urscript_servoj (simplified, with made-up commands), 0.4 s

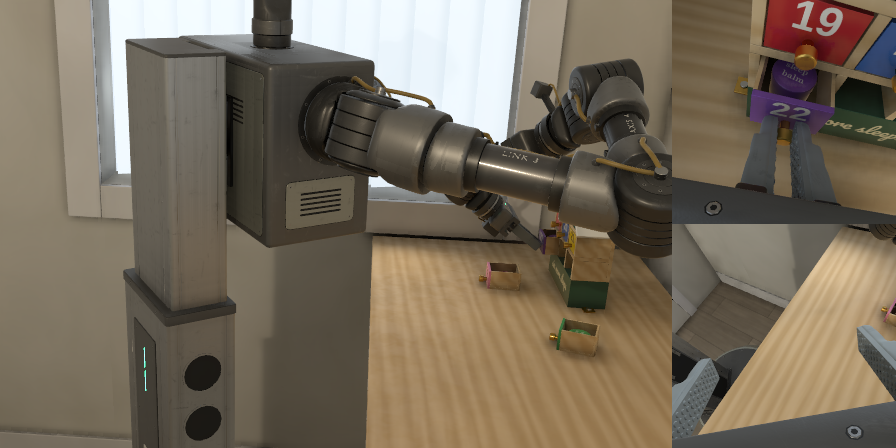R joints 74 59 -49 130 -65 32 -102, 390 -176 330, -10 78 -62, 99 12 -1, 110. L joints 81 18 -116 77 -10 -22 -75, 721 48 77, 67 -44 -60, -55 -84 1, 12. Torso joints 714. Base. Camera -558 -1206 693, 49 81 -32, 86 -51 4
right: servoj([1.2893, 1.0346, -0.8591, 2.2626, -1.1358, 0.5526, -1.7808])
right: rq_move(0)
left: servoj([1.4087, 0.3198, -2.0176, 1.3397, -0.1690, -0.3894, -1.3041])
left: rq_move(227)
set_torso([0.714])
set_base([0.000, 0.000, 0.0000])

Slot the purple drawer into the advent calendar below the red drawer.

right: servoj([1.2877, 1.0342, -0.8613, 2.2553, -1.1374, 0.5546, -1.7884])
left: servoj([1.3902, 0.2317, -1.9991, 1.1656, -0.1810, -0.3072, -1.3050])
left: rq_move(255)
set_base([0.000, 0.000, -0.0002])
